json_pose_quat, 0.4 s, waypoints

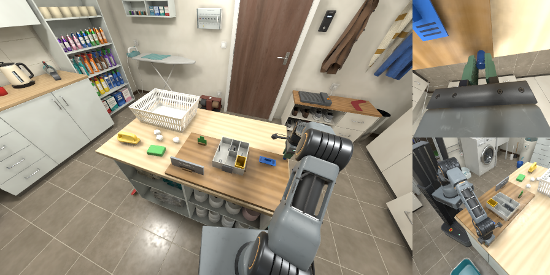R 554 -256 59, 0 0 -100, 96 -29 0, 17. Base. Camera 22 171 675, 72 4 -69, 6 -100 0
{"arm": {"position": [0.554, -0.256, 0.059], "rotation": [0.002, 0.803, 0.596, -0.001], "gripper": 0.017}, "base": [0.000, 0.000, 0.000]}

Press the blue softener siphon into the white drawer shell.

{"arm": {"position": [0.556, -0.249, 0.090], "rotation": [0.001, 0.803, 0.596, -0.002], "gripper": 0.000}}
